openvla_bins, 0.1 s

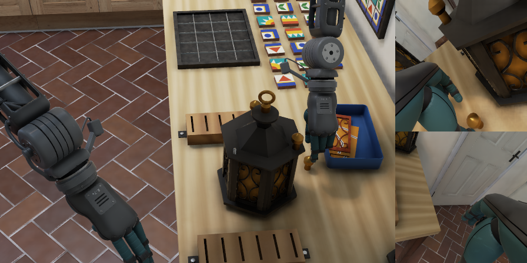R -128 188 885, 0 73 69, 77 43 -46, 96, tips 15 -12 123, 21 106 124, 4 106 125, -13 107 122. L 266 39 1240, 0 73 69, -3 -69 72, 31, tips 15 -15 125, 15 -78 125, 6 -43 74, -10 -40 66. Base. Camera 1752, 0 -72 -69

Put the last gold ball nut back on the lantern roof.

128 128 128 128 128 128 255 128 128 128 128 128 128 128 128 128 128 128 128 128 128 128 128 128 128 83 128 128 128 128 128 128 128 128 128 128 128 128 128 128 128
